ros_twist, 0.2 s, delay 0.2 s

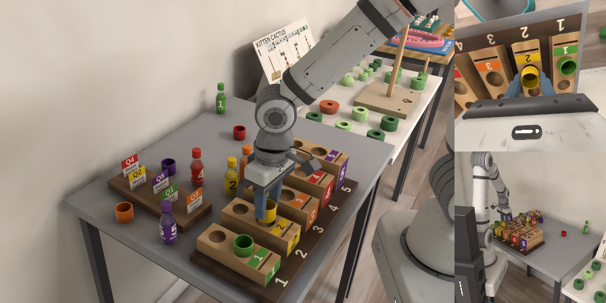R 423 -22 879, 0 0 -100, 58 81 0, 38. Base. Camera 471 610 1417, 5 -84 -54, -100 -6 1

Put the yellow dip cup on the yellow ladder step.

twist: {linear: {x: 0.001, y: 0.000, z: -0.018}, angular: {x: 0.00, y: 0.00, z: 0.00}}
gripper: {position: 0.036}
cmd_vel: {linear: {x: 0.000, y: 0.000}, angular: {z: 0.00}}
